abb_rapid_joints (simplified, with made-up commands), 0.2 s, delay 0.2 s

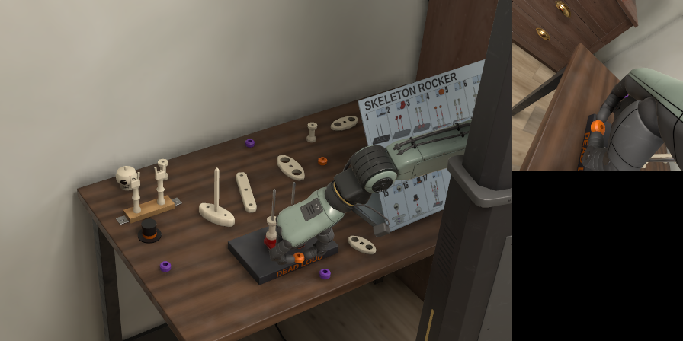R joints -92 -26 109 -17 -47 3, 111 308 77, 26 -1 -96, -3 100 -1, 8, tips 22 37 128, 24 74 131, 8 53 80, -13 50 71. Torso joints 775. Base. Camera -1049 776 1216, 76 -25 -60, -28 -96 3
MoveAbsJ [-92.0,-26.2,108.7,-17.0,-46.6,2.8], v10, fine, tool0;
g_MoveTo 7.5;
Set_thumb [22.5,36.8,128.1];
Set_index [23.8,73.7,130.6];
Set_middle [7.9,53.1,80.2];
Set_ring [-13.3,49.6,71.3];
Set_torso [774.5];
Set_base [0.0,0.0,0.0];

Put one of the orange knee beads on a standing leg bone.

MoveAbsJ [-79.4,-24.6,118.0,4.3,-55.9,-32.6], v500, fine, tool0;
g_MoveTo 0.0;
Set_thumb [22.5,39.8,127.1];
Set_index [24.8,69.2,128.6];
Set_middle [7.9,53.2,77.2];
Set_ring [-13.4,51.4,68.9];
Set_base [0.1,0.0,0.0];
